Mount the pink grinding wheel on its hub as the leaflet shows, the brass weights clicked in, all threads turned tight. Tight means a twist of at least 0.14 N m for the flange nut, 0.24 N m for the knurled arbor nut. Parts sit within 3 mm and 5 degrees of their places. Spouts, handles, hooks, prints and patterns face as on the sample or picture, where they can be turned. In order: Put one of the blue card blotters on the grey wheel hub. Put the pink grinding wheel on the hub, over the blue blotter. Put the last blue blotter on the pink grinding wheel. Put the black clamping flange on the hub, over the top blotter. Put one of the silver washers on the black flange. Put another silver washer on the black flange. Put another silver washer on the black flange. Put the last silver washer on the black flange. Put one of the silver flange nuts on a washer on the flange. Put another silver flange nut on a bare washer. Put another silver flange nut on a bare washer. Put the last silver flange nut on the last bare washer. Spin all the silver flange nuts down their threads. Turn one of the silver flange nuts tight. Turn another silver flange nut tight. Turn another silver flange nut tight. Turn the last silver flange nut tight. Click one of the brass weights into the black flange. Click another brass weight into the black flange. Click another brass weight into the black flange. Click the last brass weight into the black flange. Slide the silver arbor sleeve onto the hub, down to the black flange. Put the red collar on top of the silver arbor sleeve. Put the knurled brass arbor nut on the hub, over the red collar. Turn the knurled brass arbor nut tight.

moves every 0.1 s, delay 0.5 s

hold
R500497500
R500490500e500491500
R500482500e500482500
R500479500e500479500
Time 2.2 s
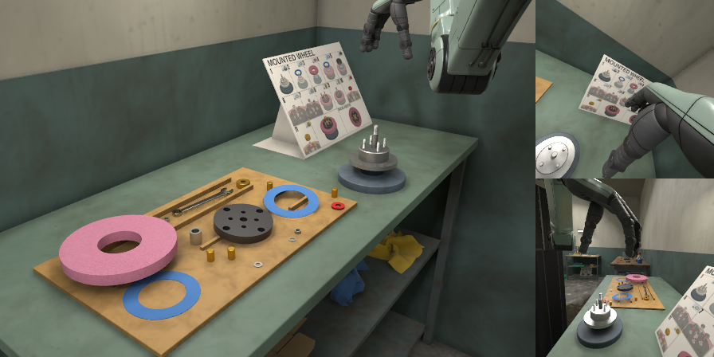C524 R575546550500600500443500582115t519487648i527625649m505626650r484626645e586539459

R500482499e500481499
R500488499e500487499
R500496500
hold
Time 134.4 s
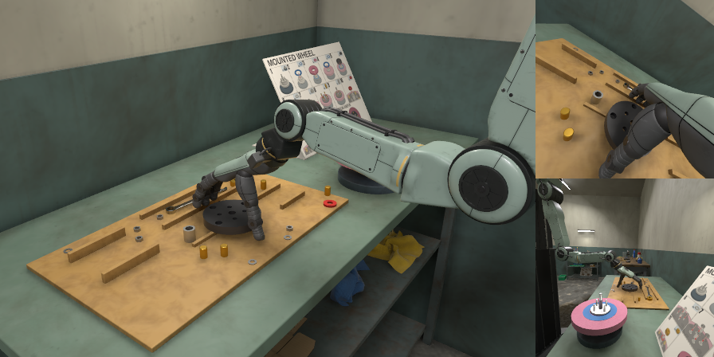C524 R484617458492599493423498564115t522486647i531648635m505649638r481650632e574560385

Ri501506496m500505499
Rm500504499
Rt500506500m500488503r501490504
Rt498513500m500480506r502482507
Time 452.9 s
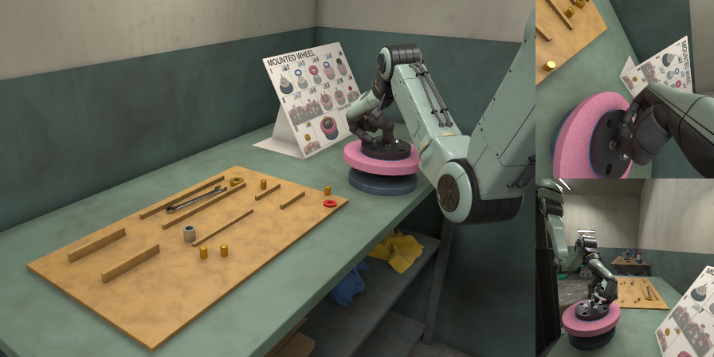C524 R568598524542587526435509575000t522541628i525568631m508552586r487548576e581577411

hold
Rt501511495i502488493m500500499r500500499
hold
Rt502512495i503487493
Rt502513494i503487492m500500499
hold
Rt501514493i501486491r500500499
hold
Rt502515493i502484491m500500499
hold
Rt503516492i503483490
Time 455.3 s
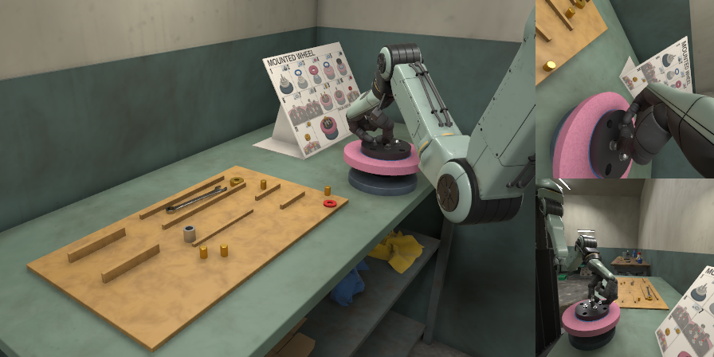C524 R568598524542587526435509575000t520542629i524568631m508553581r487549572e581577411

hold
Rt508526484i505478485
hold
Rt508527482i505477484m500500499
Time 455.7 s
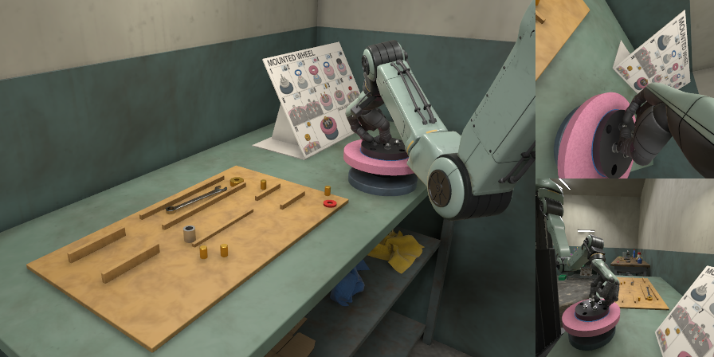C524 R568598524547587515456509589000t519541630i526567631m508553580r487550571e578576413

R500500500500500500500
hold
Rt508528481i505476483r500501499
hold
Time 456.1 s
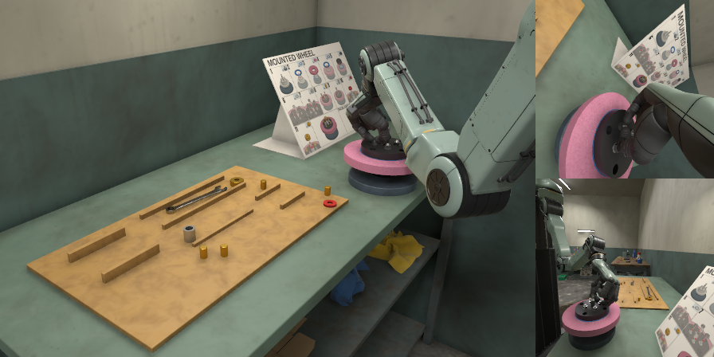C524 R568598523547587513458509590000t519541630i525567631m508553579r487550570e578576414

Rt506521487i504482488r500500499
R500501500500500500500t502507497i501494497r500499500
R501502499500496500500t500499500i501500500r500499501
R501502499500483500500i500501500
R501502498500475500500t500498500i500501500
R501501499501483500500t500498500i500502500
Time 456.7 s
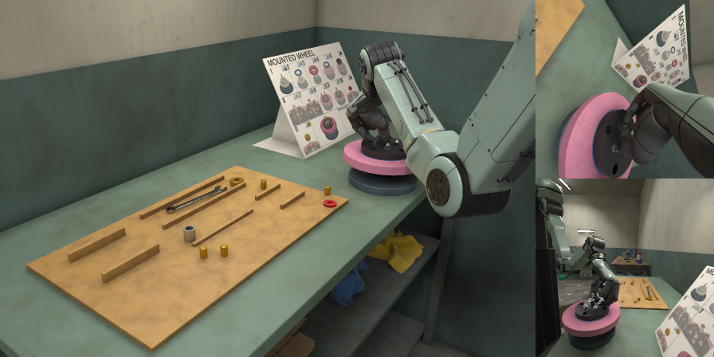C524 R568598524547587513458509590000t520541630i525567631m508553578r487551570e578576414

R500501500500494500500t500496500i500504500
R500501500t501497500i499507500m500499504r500499503
Rt502499499m500500507r500499506
Rt503500499i499506500m500500507r500499507
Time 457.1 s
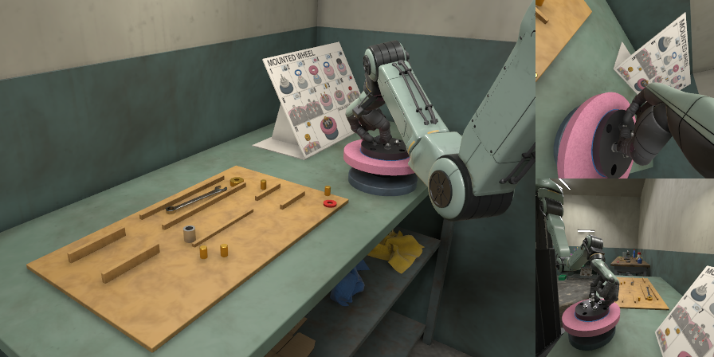C524 R568598524545587519447509584000t520541629i525568631m508553578r487550570e579576412

Ri499503500m500500506r500499506
Rt503500500m500500504
Ri500498500m500500503r500500502
Rt503500501i500497500m500500502
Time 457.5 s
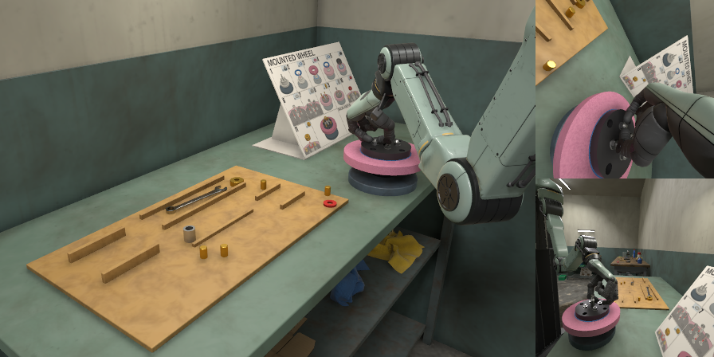C524 R568598524542587526435509575005t519538629i525571630m508553579r487550571e581577411

Rt503500501
Rt502499501i500499500
Rt500502500i500497500
Rt500503500i501495500
